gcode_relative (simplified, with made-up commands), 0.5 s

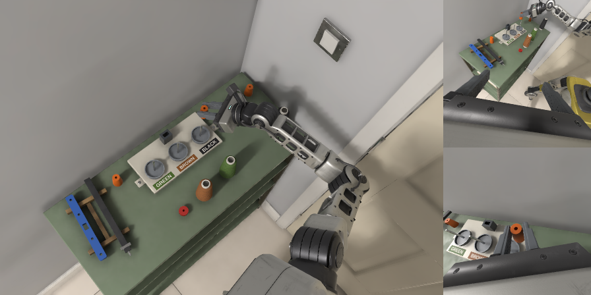R 408 -578 109, 83 -10 -55, -12 -99 1, 24. L 409 73 278, -5 -79 -62, -100 3 4, 110. Camera 270 7 1179, 4 -41 -91, -94 -31 10

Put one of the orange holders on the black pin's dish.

T1 G91 G1 X-6.4 Y37.3 Z10.4 A0.0 B-0.4 C17.0 S15.4
